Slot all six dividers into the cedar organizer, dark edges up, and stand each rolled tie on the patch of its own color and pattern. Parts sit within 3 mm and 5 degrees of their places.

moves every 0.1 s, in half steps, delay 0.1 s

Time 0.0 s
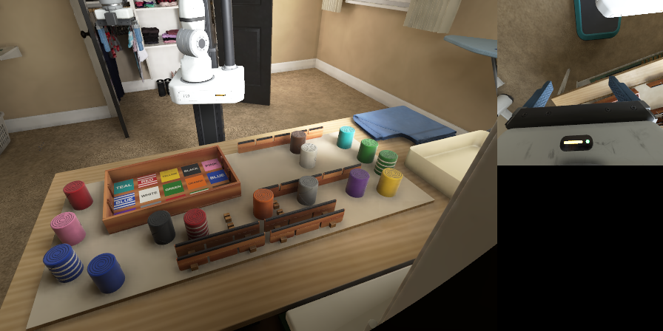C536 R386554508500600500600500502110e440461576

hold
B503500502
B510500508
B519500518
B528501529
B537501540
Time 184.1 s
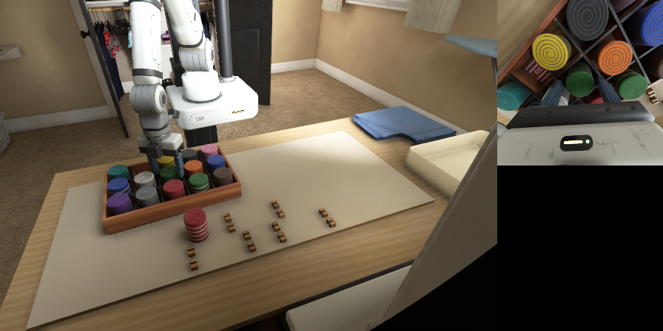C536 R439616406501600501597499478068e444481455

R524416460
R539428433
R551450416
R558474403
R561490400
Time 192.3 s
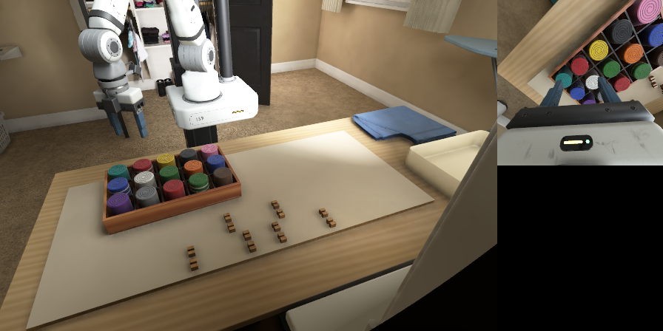C536 R416589416502600501598499478068e438468480

done
